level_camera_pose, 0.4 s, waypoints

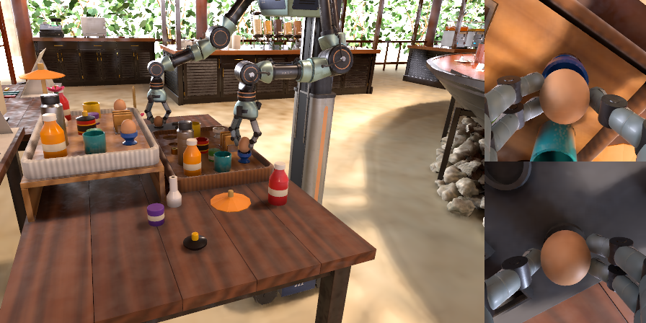R -382 454 1644, 0 100 -1, -99 0 16, 36, tips 0 -27 145, 12 25 147, -12 26 147. L 20 394 1169, 0 100 0, 78 1 -63, 35, tips 0 27 146, 12 -26 147, -12 -25 146. Base. Camera 1259, 1 37 93, 100 -3 0
R405614661500600499401500516036t500500500i500500500m500500500 L505599542500600500578501437035t500500500i500500500m500500500 B500500500

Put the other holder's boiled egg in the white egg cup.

R405614661500600499401500516020t500507499i500495499m500495499 L505601542500600500578501437020t500495499i500505499m500503499
